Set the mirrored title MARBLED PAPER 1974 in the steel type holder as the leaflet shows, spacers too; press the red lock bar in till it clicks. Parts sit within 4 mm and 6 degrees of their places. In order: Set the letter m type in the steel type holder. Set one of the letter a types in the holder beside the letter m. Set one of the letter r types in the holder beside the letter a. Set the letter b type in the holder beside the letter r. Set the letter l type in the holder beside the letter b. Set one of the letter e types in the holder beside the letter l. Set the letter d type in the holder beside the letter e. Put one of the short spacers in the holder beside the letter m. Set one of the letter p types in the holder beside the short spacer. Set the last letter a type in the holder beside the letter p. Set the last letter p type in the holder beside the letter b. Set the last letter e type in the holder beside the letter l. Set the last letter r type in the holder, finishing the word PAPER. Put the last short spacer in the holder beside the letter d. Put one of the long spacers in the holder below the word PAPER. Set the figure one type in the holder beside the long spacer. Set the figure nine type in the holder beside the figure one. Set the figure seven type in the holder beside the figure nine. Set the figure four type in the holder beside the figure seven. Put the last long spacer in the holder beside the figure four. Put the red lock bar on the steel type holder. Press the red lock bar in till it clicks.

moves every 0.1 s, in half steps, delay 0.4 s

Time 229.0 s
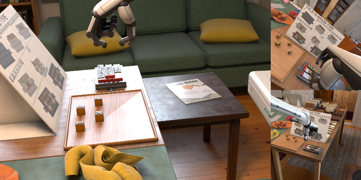C524 R474587534500600500401500488020t524538654i524596657m509562605r486557594l470555584e593478507

done
